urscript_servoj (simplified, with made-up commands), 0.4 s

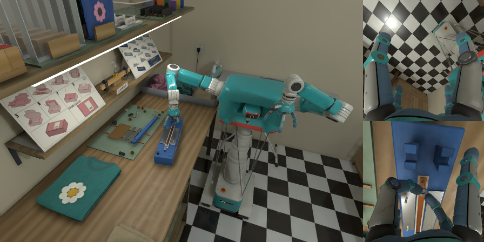R joints -41 98 41 124 -81 83 148, 283 -479 918, 0 1 -100, 50 86 1, 10, tips 0 -11 111, 84 0 118, 0 12 111, -79 0 120. L joints 106 47 -53 94 -66 115 -11, 399 131 1164, 1 0 -100, 0 -100 0, 126, tips 0 73 123, 73 0 123, 0 -73 123, -73 0 123. Torso joints 384. Base. Camera 1385 -78 1773, -78 -24 -58, -32 95 4
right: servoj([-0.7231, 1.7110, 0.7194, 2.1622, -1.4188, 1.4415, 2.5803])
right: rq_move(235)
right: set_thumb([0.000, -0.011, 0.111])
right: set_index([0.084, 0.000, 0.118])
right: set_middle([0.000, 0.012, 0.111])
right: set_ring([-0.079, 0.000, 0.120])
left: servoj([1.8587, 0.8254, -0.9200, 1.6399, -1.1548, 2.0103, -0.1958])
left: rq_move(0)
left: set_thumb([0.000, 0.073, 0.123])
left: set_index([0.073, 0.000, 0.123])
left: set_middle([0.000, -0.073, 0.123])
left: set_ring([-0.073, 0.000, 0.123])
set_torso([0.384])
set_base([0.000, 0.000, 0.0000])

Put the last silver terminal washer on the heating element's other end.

right: servoj([-0.7313, 1.7183, 0.6850, 2.1654, -1.4374, 1.4016, 2.5813])
right: rq_move(255)
right: set_thumb([0.000, -0.008, 0.109])
right: set_index([0.086, 0.000, 0.116])
right: set_middle([0.000, 0.007, 0.109])
set_base([0.000, 0.000, 0.0001])
